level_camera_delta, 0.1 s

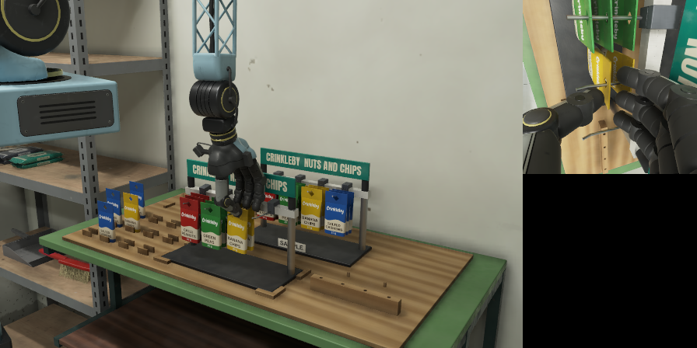R -49 421 1259, 19 95 24, 59 -31 75, 12, tips 0 -19 176, 30 16 178, 0 17 178, -30 16 178. Camera 614, 0 26 96, 100 0 0

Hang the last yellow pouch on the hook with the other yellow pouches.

R500500500t500500500i500501500m500500500r500500500
